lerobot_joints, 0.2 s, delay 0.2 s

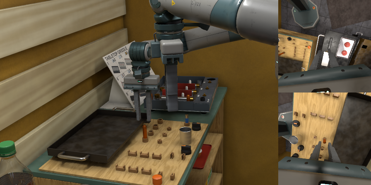R joints 71 33 -74 101 -105 97 -8, 605 -160 973, 0 0 -100, 95 -31 0, 30. L joints 113 56 -98 110 106 -97 54, 542 330 1199, 0 0 -100, 0 100 0, 28. Torso joints 794. Base. Camera 629 1234 1528, -1 -95 -31, -100 3 -6
{"right_j1.pos": 71.2, "right_j2.pos": 33.5, "right_j3.pos": -74.5, "right_j4.pos": 101.2, "right_j5.pos": -104.8, "right_j6.pos": 97.5, "right_j7.pos": -7.5, "right_grip.pos": 23, "left_j1.pos": 113.5, "left_j2.pos": 56.4, "left_j3.pos": -97.6, "left_j4.pos": 110.1, "left_j5.pos": 105.9, "left_j6.pos": -96.9, "left_j7.pos": 53.8, "left_grip.pos": 22, "t1.pos": 794.1, "forward.pos": 0.0, "left.pos": 0.0, "turn_left.pos": 0.0}

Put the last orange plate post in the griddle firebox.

{"right_j1.pos": 69.1, "right_j2.pos": 33.4, "right_j3.pos": -75.6, "right_j4.pos": 100.4, "right_j5.pos": -107.0, "right_j6.pos": 95.3, "right_j7.pos": -8.2, "right_grip.pos": 23, "left_j1.pos": 113.5, "left_j2.pos": 56.3, "left_j3.pos": -97.6, "left_j4.pos": 110.0, "left_j5.pos": 105.9, "left_j6.pos": -96.9, "left_j7.pos": 53.8, "left_grip.pos": 22, "t1.pos": 794.1, "forward.pos": 0.0, "left.pos": 0.0, "turn_left.pos": 0.0}
